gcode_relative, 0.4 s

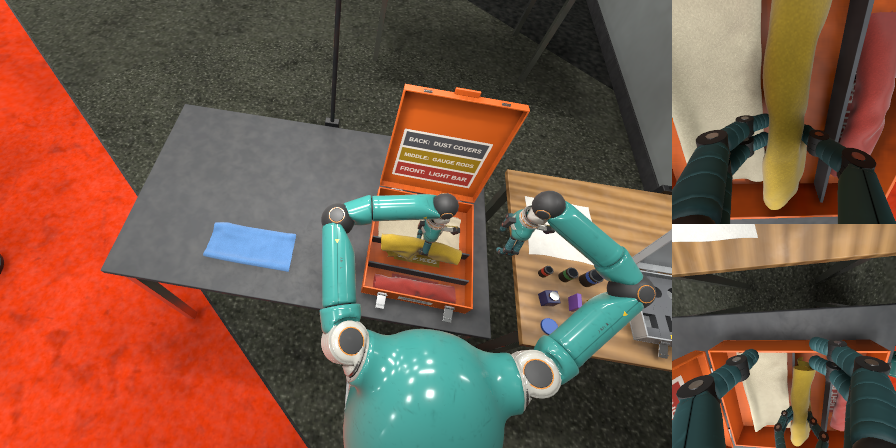R 489 -213 178, 7 -1 -100, -100 2 -7, 55, tips 0 -37 145, 12 36 147, -12 36 146. L 474 14 80, -5 0 -100, -100 4 5, 28, tips 0 23 146, 12 -21 147, -12 -22 147. Base. Camera -45 277 1124, 46 3 -89, 15 -99 5

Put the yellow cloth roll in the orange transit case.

T1 G91 G1 X0.0 Y0.0 Z0.0 A0.0 B0.0 C0.0 S56.0
T2 G91 G1 X-13.7 Y-0.2 Z-8.4 A-0.3 B0.7 C0.0 S13.5
